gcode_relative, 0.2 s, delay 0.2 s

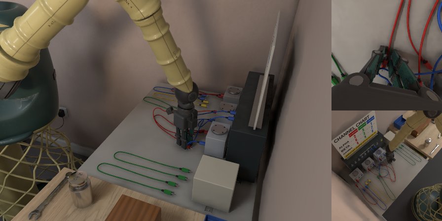R 685 -342 19, 1 0 -100, 90 43 1, 20. Base. Camera 401 -1113 709, 21 81 -55, 97 -26 0

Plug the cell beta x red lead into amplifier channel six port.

G91 G1 X0.1 Y-0.3 Z-0.5 A-0.2 B0.4 C0.0 S10.3
